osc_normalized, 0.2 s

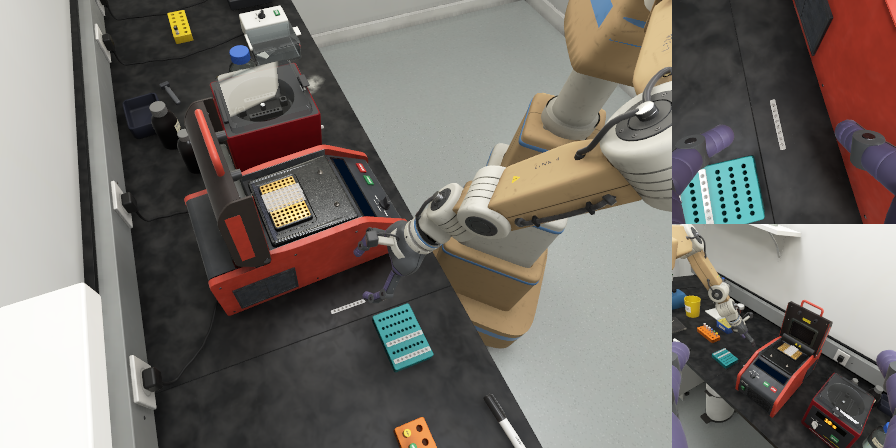R 261 -86 685, 19 96 -19, 97 -15 20, 126, tips 0 -74 146, 0 74 147. L 298 613 172, 48 24 -84, 56 -82 9, 70, tips 0 44 145, 0 -43 146. Camera 202 936 878, 23 -48 -85, -91 -42 -1

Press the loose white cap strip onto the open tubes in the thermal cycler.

[0.001, 0.002, 0.000, 0.000, 0.000, 0.000, -1.00, 0.000, 0.000, 0.000, 0.000, 0.000, 0.000, 0.038, 0.024, -0.283, 0.082, -0.025, 0.077, -0.11, 0.000, 0.000, 0.000, 0.000, 0.000, 0.000]
